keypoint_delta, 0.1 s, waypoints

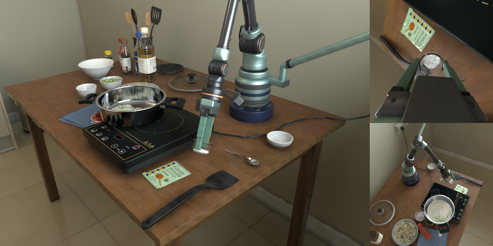R 38 492 821, -23 91 -36, 33 42 85, 62. Camera 556, -1 45 89, 100 3 0

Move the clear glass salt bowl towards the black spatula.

R504507505484461476468480445
